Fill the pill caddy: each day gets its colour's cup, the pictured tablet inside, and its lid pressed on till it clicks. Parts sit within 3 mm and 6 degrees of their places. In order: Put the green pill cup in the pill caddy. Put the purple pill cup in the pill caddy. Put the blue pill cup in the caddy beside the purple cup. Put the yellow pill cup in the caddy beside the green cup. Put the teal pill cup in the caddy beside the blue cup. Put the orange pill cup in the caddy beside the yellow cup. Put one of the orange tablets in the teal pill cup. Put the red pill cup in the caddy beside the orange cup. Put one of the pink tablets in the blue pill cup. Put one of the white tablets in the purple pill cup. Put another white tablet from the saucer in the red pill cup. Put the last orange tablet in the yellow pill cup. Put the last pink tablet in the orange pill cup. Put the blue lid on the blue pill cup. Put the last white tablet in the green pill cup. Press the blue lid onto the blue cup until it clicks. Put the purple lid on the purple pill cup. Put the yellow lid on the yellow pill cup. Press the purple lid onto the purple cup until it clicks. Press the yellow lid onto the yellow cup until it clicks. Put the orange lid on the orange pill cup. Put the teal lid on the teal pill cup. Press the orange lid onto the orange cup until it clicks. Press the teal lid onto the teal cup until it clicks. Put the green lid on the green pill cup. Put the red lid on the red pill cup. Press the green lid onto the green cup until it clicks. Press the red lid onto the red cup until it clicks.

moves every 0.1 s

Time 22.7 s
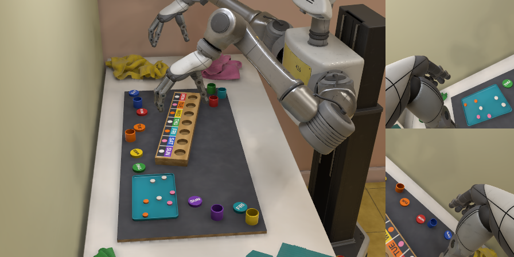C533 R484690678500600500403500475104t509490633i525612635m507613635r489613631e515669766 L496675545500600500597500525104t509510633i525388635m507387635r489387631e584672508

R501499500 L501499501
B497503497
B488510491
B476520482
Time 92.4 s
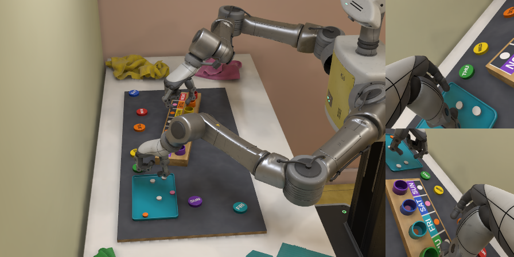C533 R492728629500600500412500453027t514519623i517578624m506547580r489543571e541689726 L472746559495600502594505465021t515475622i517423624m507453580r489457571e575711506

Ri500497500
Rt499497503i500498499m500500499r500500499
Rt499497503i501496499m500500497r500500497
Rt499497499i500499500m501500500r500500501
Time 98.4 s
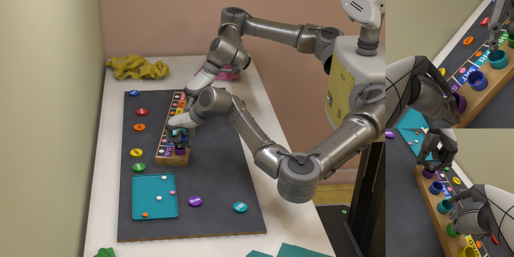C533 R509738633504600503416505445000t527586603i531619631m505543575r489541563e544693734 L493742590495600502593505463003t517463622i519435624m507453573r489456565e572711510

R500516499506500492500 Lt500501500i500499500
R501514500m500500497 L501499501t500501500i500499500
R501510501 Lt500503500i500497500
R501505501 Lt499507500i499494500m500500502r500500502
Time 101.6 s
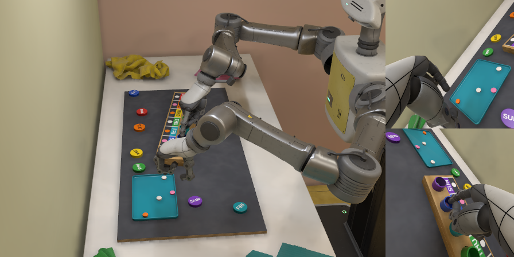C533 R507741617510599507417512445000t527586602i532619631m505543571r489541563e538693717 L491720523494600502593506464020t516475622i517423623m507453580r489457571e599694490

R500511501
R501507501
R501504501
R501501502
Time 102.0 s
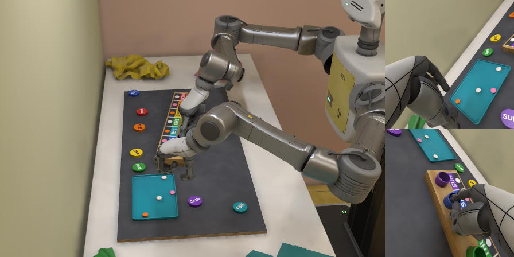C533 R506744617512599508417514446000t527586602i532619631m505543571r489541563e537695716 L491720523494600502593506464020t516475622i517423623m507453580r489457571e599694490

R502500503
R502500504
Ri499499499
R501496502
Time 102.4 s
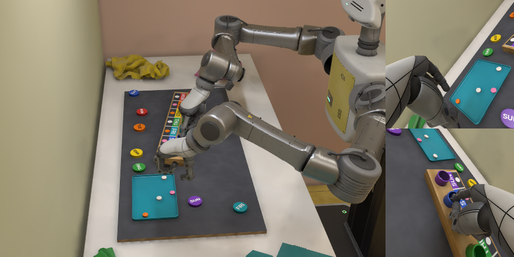C533 R507745618512599507417514446000t527586602i531619631m505543571r489541563e538696717 L491720523494600502593506464020t516475622i517423623m507453580r489457571e599694490

R501491501
R501483500500500501500e500489498
R501476500498500503500i500500501e501487501
R493473498496501506500e501489501
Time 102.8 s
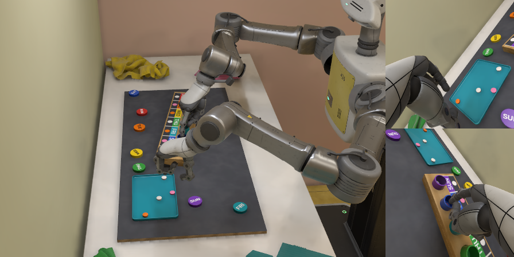C533 R507739618510599507417512446000t527586602i531619630m505543571r489541563e538692717 L491720523495600502593506464020t516475622i517423623m507453580r489457571e599694490

R478476496494503509500e500495498
R466480493495505508500
R462481492497506504500
R470485493499505502500
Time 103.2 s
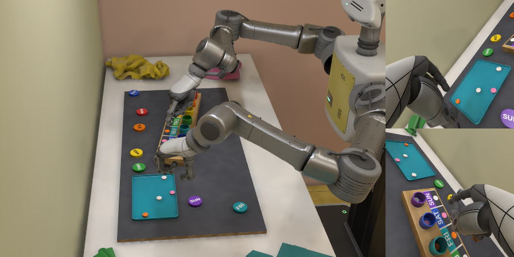C533 R494730615501600500413501450000t527586602i531618631m505543571r489541563e537689714 L491720523494600502593506464020t516475622i517423623m507453580r489457571e599694490

R486492497
hold
hold
R501499502
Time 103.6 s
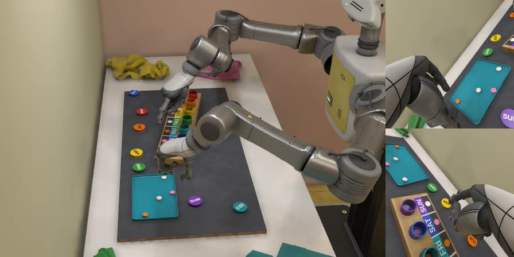C533 R490728614500600500412500452000t527586602i531618631m505543571r489541563e537688712 L491720523494600502593506464020t516475622i517423623m507453580r489457571e599694490

hold
hold
Rt498494507i498500501
Rt494478522i493498502m501501502r500500501
Rt487440533i492496502m501502506r500501504
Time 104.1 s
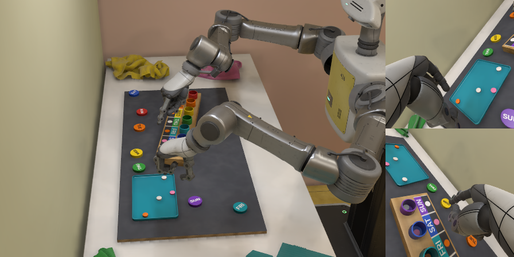C533 R490728614500600500412500452000t525579611i528619632m506543570r489541564e537688712 L491720523494600502593506464020t516475622i517423623m507453580r489457571e599694490

Rt485419524i491493502r500502507
Rt488431508i493495501m501503507r500502506
Rt494461498i495497501m500502505r500502504
Rt497483497i497498501
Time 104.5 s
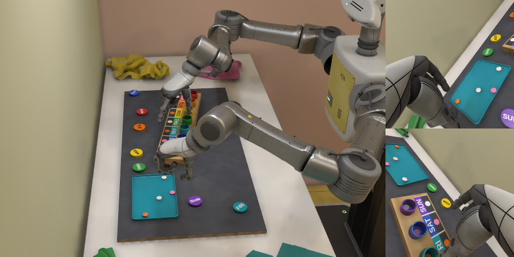C533 R490728614500600500412500452067t510497635i518612634m507547579r489543571e537688712 L491720523494600502593506464020t516475622i517423623m507453580r489457571e599694490

Ri498500500
hold
R501499500t500501500i500499500
R501501495498500503500t501505501i500495501
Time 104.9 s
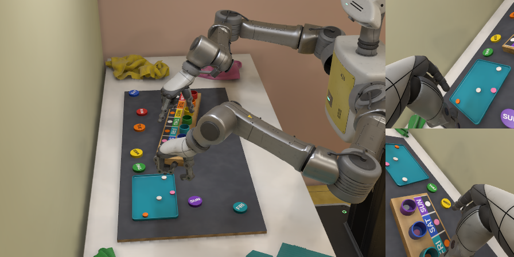C533 R490728613499600500412500452070t509491633i516609635m506547580r489544571e537688712 L491720523494600502593506464020t516475622i517423623m507453580r489457571e599694490

R500504489497500505500t501508501i500493501
R498507481t502510500i500493499
R496509474t502510500i500496499
R496509470t501509499i500497498
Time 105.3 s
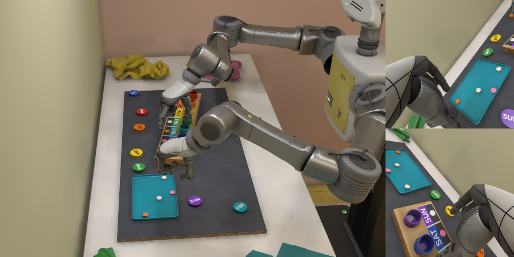C533 R488731604496600498412496452053t511504634i516598636m506547580r489544571e536691706 L491720523494600502593506464020t516475622i517423623m507453580r489457571e599694490

R496509470t502509496i500496499
R496509471499499501500t502509492i500493496e498505470
R496510472t503510490i500490493
R496509472t502509492i500490490
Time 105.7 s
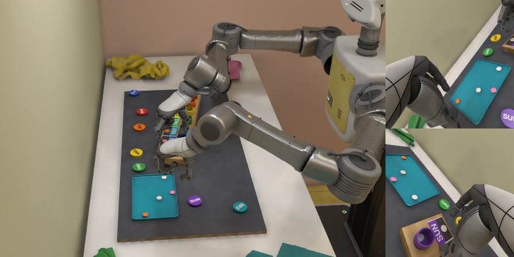C533 R486736591496600498413495451034t514517625i516588630m506547580r489544571e535693694 L491720523494600502593506464020t516475622i517423623m507453580r489457571e599694490

R496509471t502510496i500491492
R496509471i501491495
R496510471t499496503i500500501
R497509471t499498501i500498499m500500497r500500497
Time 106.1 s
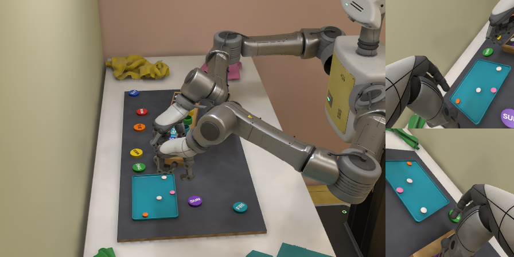C533 R484740579496600498413495451027t515520624i517581625m506547580r489544571e535696680 L491720523494600502593506464020t516475622i517423623m507453580r489457571e599694490

R497509472500499501500t499495500i500497499m501500500r499500500
R496509472t500501498i500498499m500500501r500500501e507503465
R496508472t500503498i500498500
R497506477
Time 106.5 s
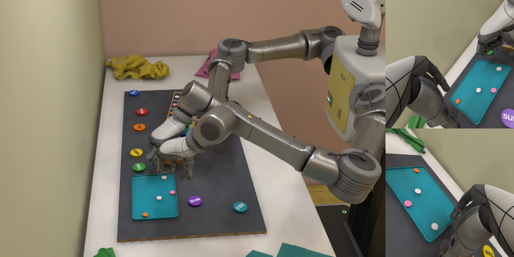C533 R482744566496600498413495451025t515521622i517578624m506547580r489544571e538697666 L491720523494600502593506464020t516475622i517423623m507453580r489457571e599693490

R499505484t500503500
R499502493t499500500
Rt500503500i501496499m500500498r500500498
Rt500501500i500499500m501500500r500499500
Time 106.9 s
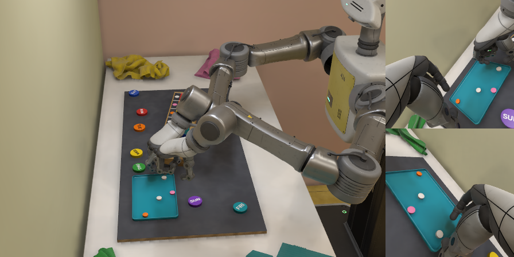C533 R481746563495600498413495451021t515523622i517575623m506547579r489544571e540699661 L491720523494600502593506464020t516475622i517423623m507453580r489457571e599694490

Rt500501500i500499500r500499500
R502498501t500499500i499504500m500500501r500500501
R505497503500500498500t499496500i499507500
R508495505501500497500t498492503i499509503
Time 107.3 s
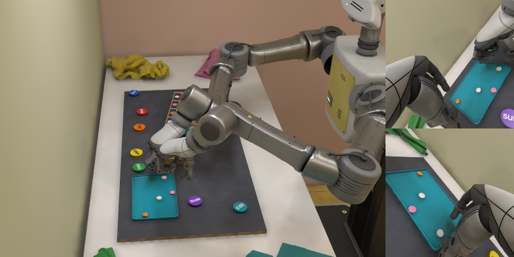C533 R482745564497600498413496451026t515521622i517580623m507547580r489543571e540699661 L491720523494600502593506464020t516475622i517423623m507453580r489457571e599694490

R510494506502500497500t498491505i499510506
R510495506502500497500t497488509i500507508
R510497506502500496500t497488508i500505507
R510499506502500496500t499494505i501505505
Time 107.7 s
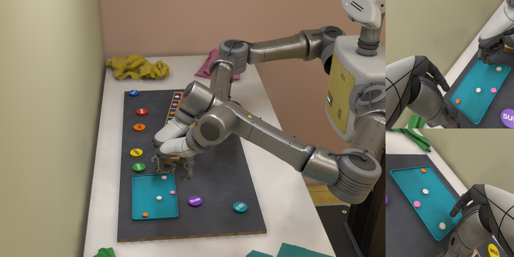C533 R486744566502600501413502451046t512507633i516591633m507547580r489543572e539697663 L491720523494600502593506464020t516475622i517423623m507453580r489457571e599694490

R510500506502500496500t500500501i500504502
R510502506503500496500i500502501
R510503506503500496500
R509504506502500496500
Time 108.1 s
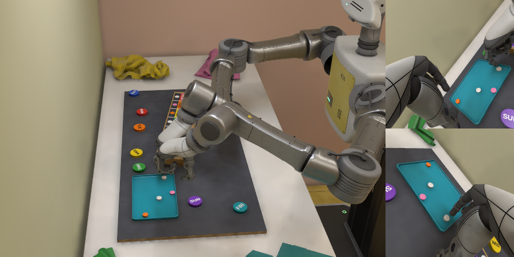C533 R490745568507600504413509451045t512509633i516594635m507547580r489543572e539696663 L491720523494600502593506464020t516475622i517423623m507453580r489457571e599694490

R506506504
R503507502
R501506501
R501505501
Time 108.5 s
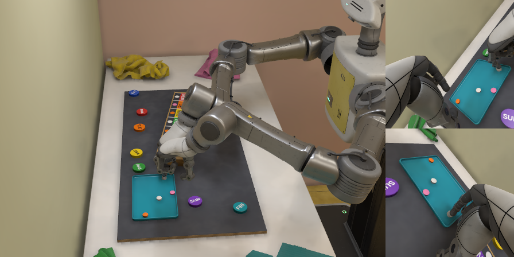C533 R491748568509599505413510451045t512508633i516594635m507547580r489543572e539698664 L491720523494600502593506464020t516475622i517423623m507453580r489457571e599694490

R500502501
R500501500
R497501497
R496501495
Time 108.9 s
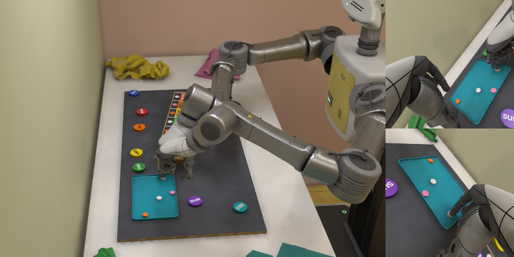C533 R490748567508600505413510451045t512508633i516593635m507547580r489543572e539699663 L491720523494600502593506464020t516475622i517423623m507453580r489457571e599694490

R494501494
R494500494
R496495496
R498490498
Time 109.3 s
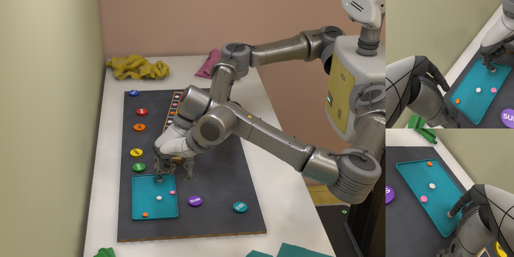C533 R487747565509600505413510451045t512508633i516594635m507547580r489543572e541698658 L491720522495600502593506464020t516475622i517423623m507453580r489457571e599694490

R492490496498500504500
R484495493496500508500e503500491
R480498490495500509500
R481498489495500509500
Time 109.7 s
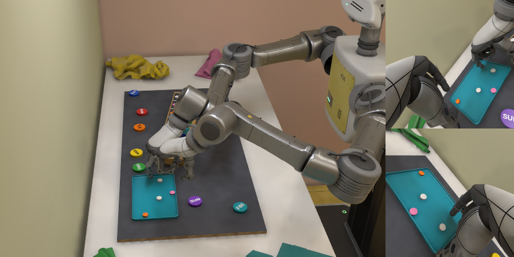C533 R480746561499600500413499451045t512508633i516594635m507547580r489543572e542697656 L491720523494600502593506464020t516475622i517423623m507453580r489457571e599694490

R489498493496500506500
hold
hold
R501499502
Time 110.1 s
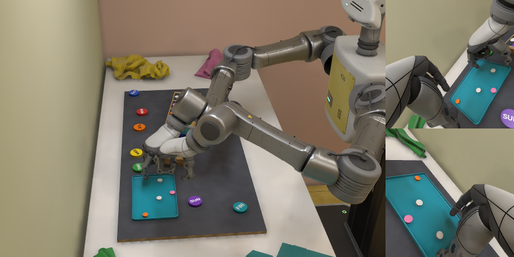C533 R478745560495600497413495451045t512508633i516594635m507547580r489543572e543699654 L491720523494600502593506464020t516475622i517423623m507453580r489457571e599694490

Rt500501498i500499498
R501500501t501505495i500495495
R502501501t502508492i500492492
Rt502509492i500491491
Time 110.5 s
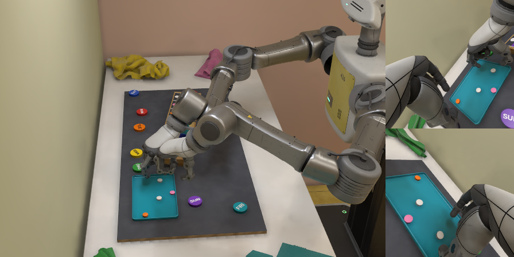C533 R478746559495600497413495451035t514515626i516586628m507547580r489543572e543699654 L491720523494600502593506464020t516475622i517423623m507453580r489457571e599694490

Rt502510494i501491494
Rt500504500i500500501
Rt499501502i500499501m500500498r500500498
Rt499496501i500498499m500501500r499500500
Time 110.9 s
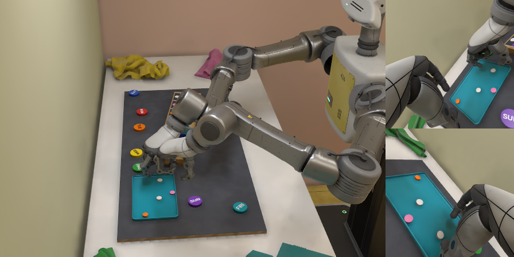C533 R478746560495600497413495451028t514520625i516582626m507547579r489543571e543699654 L491720523494600502593506464020t516475622i517423623m507453580r489457571e599694490

Rt500500498i500498498m500500501r500500501
Rt500502498i500499499m500500501r500500501
Rt501503498i501497499
Rt501503499
Ri500497500
